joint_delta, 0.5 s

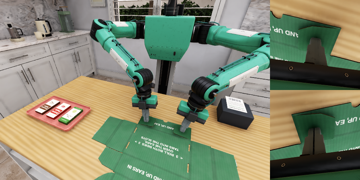R joints 97 11 -118 79 98 -53 66, 667 19 21, 15 17 -97, -1 99 17, 0. L joints 91 39 -108 89 92 -59 48, 669 190 22, 14 -18 -97, 6 98 -17, 0. Torso joints 556. Base. Camera 1108 123 471, -79 -29 -53, -35 94 0

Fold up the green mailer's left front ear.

R544552453672427543654505 L513523473629447513599500 T498 B500500500
